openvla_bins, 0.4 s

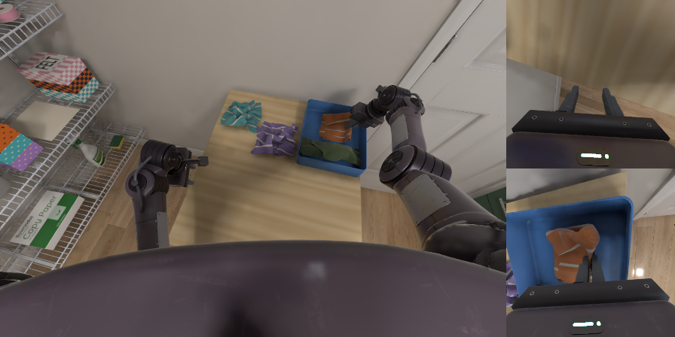R 397 -176 838, -25 23 94, 94 31 17, 5. L -212 21 688, 6 25 97, -6 97 -25, 45. Base. Camera 1444, 0 -49 -87

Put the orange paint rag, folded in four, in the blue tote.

129 131 130 128 126 129 11 128 128 128 128 128 128 104 128 128 128
